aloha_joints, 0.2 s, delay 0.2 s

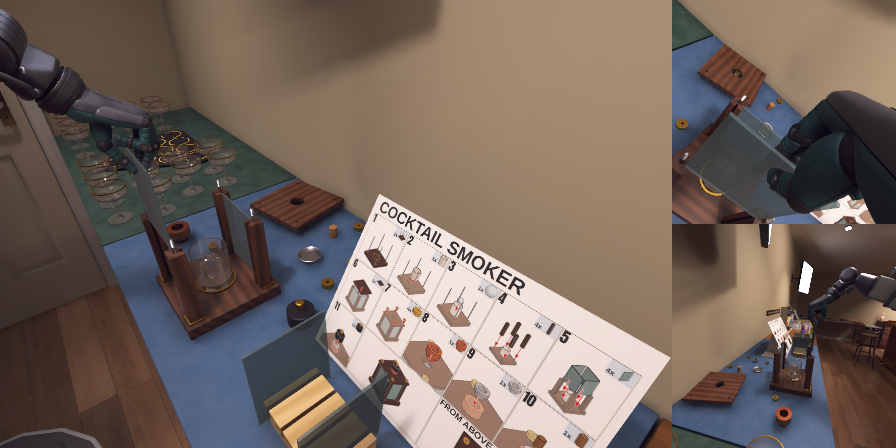R joints 40 110 42 18 -76 -29, 540 -323 1188, 2 -1 -100, 98 -18 2, 0, tips 15 40 121, 24 53 121, 6 52 122, -8 29 64, -17 31 57. Torso joints 706. Base. Camera 286 -939 1457, 64 52 -56, 61 -79 -2
[0.698, 1.922, 0.042, 0.312, -1.332, -0.501, 0.00, 0.015, 0.040, 0.121, 0.024, 0.053, 0.121, 0.006, 0.052, 0.122, -0.008, 0.029, 0.064, -0.017, 0.031, 0.057, 0.706, 0.000, 0.000, 0.000]

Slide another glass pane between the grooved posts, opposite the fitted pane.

[0.697, 1.881, 0.035, 0.314, -1.292, -0.513, 0.00, 0.020, 0.067, 0.106, 0.021, 0.043, 0.117, 0.004, 0.039, 0.114, -0.008, 0.029, 0.063, -0.016, 0.031, 0.058, 0.706, 0.000, 0.000, 0.000]
